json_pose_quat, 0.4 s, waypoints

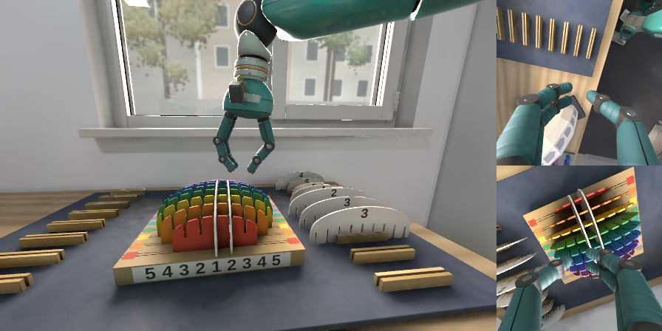R 512 99 153, -1 11 -99, -2 99 11, 20, tips 0 -20 146, 12 18 146, -12 18 146. L 244 477 259, 5 2 -100, -90 -44 -6, 20, tips 0 19 145, 12 -18 147, -12 -18 147. Base. Head 12 12. Camera 189 19 220, 96 20 -21, 20 -98 0
{"right": {"position": [0.512, 0.099, 0.153], "rotation": [0.006, 0.009, -0.999, -0.053], "gripper": 0.020, "thumb": [0.000, -0.020, 0.146], "index": [0.012, 0.018, 0.146], "middle": [-0.012, 0.018, 0.146]}, "left": {"position": [0.244, 0.477, 0.259], "rotation": [0.023, -0.848, 0.529, -0.017], "gripper": 0.020, "thumb": [0.000, 0.019, 0.145], "index": [0.012, -0.018, 0.147], "middle": [-0.012, -0.018, 0.147]}, "base": [0.000, 0.000, 0.000], "head": [0.206, 0.208]}

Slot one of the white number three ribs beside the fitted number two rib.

{"right": {"position": [0.518, 0.015, 0.152], "rotation": [-0.002, -0.220, -0.974, -0.047]}}
